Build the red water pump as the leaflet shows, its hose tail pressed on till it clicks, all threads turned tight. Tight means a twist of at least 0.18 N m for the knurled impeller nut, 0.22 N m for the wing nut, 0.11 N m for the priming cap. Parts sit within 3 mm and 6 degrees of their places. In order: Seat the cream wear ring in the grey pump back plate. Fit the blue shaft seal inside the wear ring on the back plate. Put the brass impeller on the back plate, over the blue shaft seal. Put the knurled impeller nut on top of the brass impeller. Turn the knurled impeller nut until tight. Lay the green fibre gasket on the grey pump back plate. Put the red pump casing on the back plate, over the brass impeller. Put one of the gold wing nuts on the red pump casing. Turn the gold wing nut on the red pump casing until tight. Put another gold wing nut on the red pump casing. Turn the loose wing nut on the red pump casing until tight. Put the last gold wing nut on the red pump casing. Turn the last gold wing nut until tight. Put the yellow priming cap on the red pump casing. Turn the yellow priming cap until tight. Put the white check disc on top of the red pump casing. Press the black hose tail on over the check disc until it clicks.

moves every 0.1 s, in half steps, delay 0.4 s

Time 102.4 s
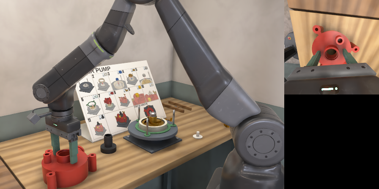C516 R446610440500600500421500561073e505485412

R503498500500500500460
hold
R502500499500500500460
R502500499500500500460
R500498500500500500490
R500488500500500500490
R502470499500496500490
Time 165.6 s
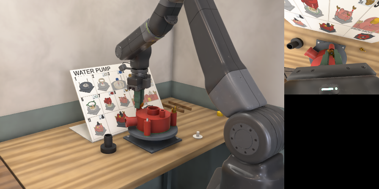C516 R501595520500600500558500581016e533482451

hold
hold
hold
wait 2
R502498499500492500500
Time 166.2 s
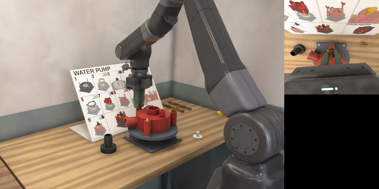C516 R501595520500600500567500575016e533482451

R502498499500454500500
R500500497500414500500
R500500497500394500500
R500498497500390500500
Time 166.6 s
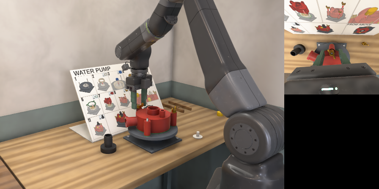C516 R501595520500600500567500575047e533482451

R502498499500388500500
R500498497501388502500
R500498497501388502500
R502498496500388500500
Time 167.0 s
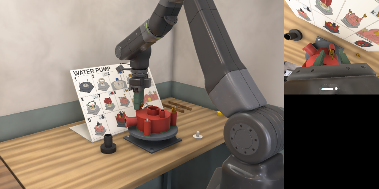C516 R501595520500600500520500598047e533482451

R503498498500388500500
R502498499500390500500
R500498497500390500500
R500498497500388500500
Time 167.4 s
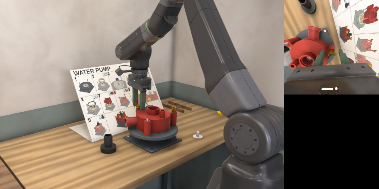C516 R501595520500600500441500581047e533482451

R500498497500388500500
R500498497500388500500
R500498497500388500500
R502498499500390500500
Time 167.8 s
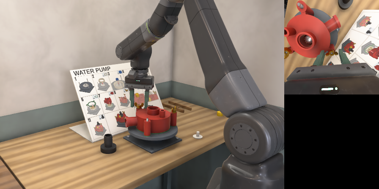C516 R501595520500600500401500512047e533482451

R502498499503390500500
R500498497501388502500
R500498497500388500500
R500498497500396500500
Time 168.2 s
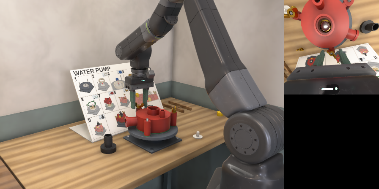C516 R501595519500600499424500435047e533482451

R500498497500434500500
hold
hold
hold
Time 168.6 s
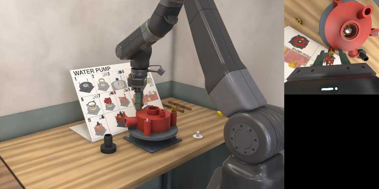C516 R501595520500600500496500400047e533482451

R500498497502500499460
R500498497502500499460
R500498497501500502460
hold
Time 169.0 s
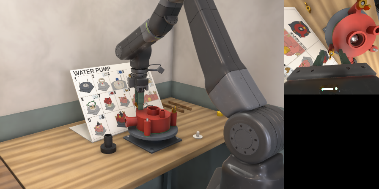C516 R501595520500600499525499403047e533482451

R502498499500500500461
hold
hold
hold
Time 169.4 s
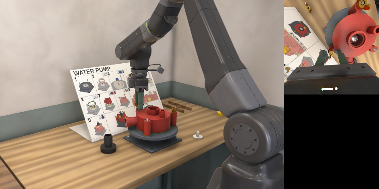C516 R501595520500600500525500403028e533482451

R500498497500524500500
R500498497500568500500
R500498497500600500500
R500498497500610500500
R500498497500612500500
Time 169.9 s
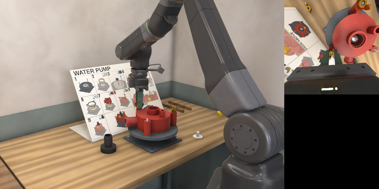C516 R501595520500600500523500403015e533482451

R500498497500612500500
R500498497500612500500
R500498497500612500500
R500498497500612500500
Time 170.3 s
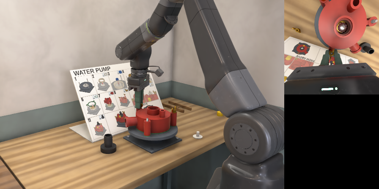C516 R501595520500600500453500412015e533482451

R500498497500610500500
R500498497500610500500
R500498497500612500500
R500498497500612500500
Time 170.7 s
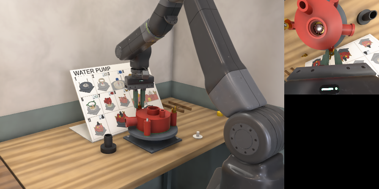C516 R501595520500600500403500475015e533482451

R500498497500612500500
R500498497500612500500
R500498497500612500500
R500498497500612500500
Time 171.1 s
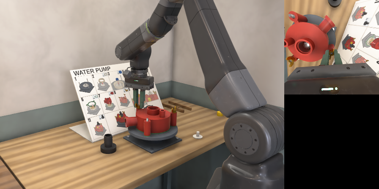C516 R501595520500600500415500553015e533482451

R500498497500612500500
R500498497500610500500
R500498497500610500500
R500498497500588500500
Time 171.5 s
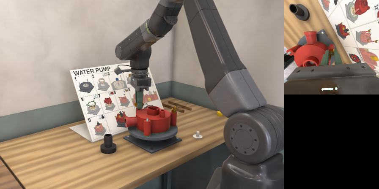C516 R501595520500600500482500598015e533482451

R500498497500544500500
hold
hold
R500498497500500500531
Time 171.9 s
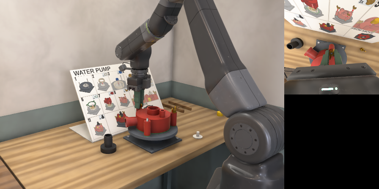C516 R501595520500600500558500581015e533482451

hold
hold
hold
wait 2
R502498499500492500500
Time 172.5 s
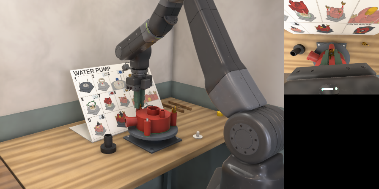C516 R501595520500600500567500575015e533482451

R502498499500456500500
R500498497500418500500
R500498497501400502500
R500498497501396502500
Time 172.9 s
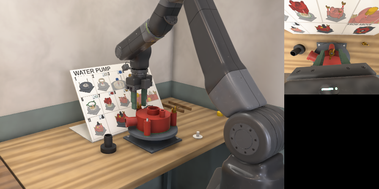C516 R501595520500600500567500575046e533482451

R503498498500394500500
R500498497500394500500
R500498497500394500500
R500498497500394500500
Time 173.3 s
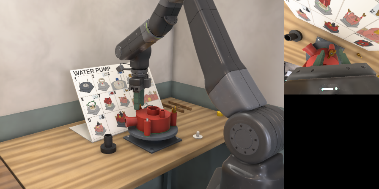C516 R501595520500600500523500597046e533482451

R500498497500394500500
R500500497500402500500
R502500499500438500500
R502498499
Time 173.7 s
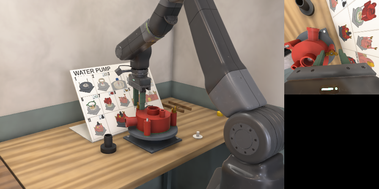C516 R501595520500600500447500585046e533482451

R500498497501496502500
R500498497
hold
R502498499500502500460
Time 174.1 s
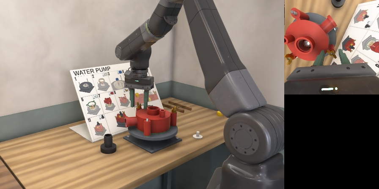C516 R501595520500600500406500535046e533482451

R500498497500500500460
R500498497500500500460
hold
R500498497500500500468
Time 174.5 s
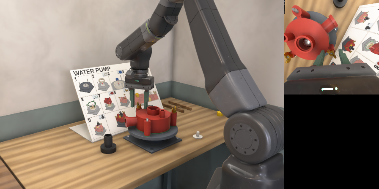C516 R501595520500600500406500533046e533482451

hold
R500498497500508500500
R500498497500548500500
R500498497500586500500
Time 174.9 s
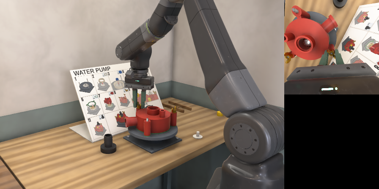C516 R501595520500600500406500534017e533482451

R500498497500588500500
R500498497500568500500
R500498497500540500500
hold
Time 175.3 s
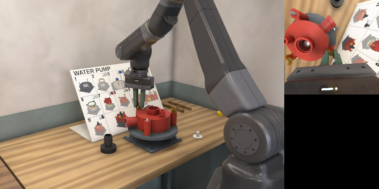C516 R501595520500600500412500547016e533482451

hold
R500498497500506500530
hold
hold
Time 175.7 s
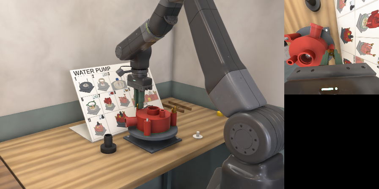C516 R501595520500600500442500581016e533482451

hold
hold
hold
R502494499
R502478499
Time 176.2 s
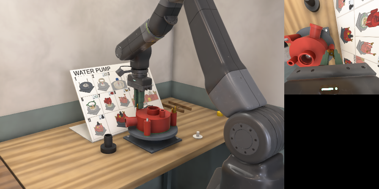C516 R501595520500600500443500582022e533482451

R506462501503494500500
R520464515512464499500
R538478532521430495500
R546488541526410489500
